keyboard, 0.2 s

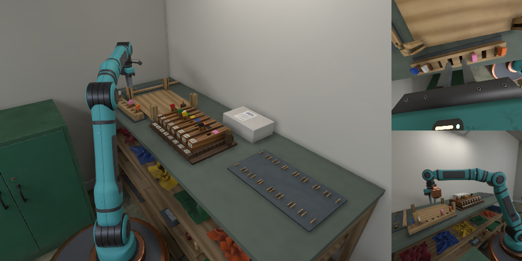R -426 583 1544, 0 100 0, 61 0 -80, 24. Base. Camera 1610, 0 51 86, 100 1 0

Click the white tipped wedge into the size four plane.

> a38 f7 w28
